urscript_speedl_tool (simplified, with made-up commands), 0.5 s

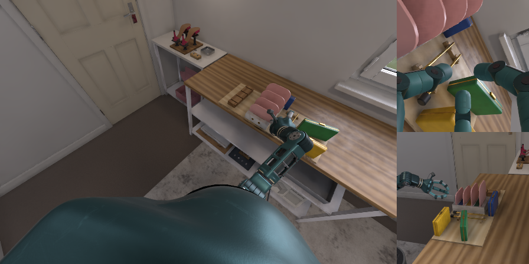R 436 559 461, 57 34 75, 79 -47 -39, 28, tips 0 -22 152, 20 11 153, -20 11 152. Base. Camera 1485, 0 83 56, 100 0 0

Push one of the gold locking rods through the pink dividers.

speedl(in_tool([-0.074, -0.043, 0.030, 0.00, 0.00, 0.00]), a=5)
rq_move(206)
set_thumb([0.000, 0.000, 0.000])
set_index([0.000, 0.000, 0.000])
set_middle([0.000, 0.000, 0.000])
set_base([0.000, 0.000, 0.000])
